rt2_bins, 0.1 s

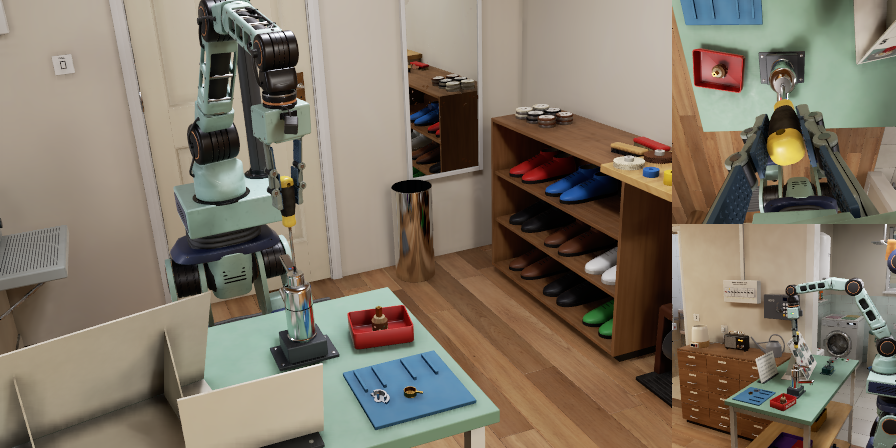R 542 46 361, -7 -1 -100, 21 -98 0, 31. Base. Camera 1865 -289 838, -88 29 -37, 34 94 -8

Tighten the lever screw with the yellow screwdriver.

0 128 128 131 130 128 131 213 128 128 128
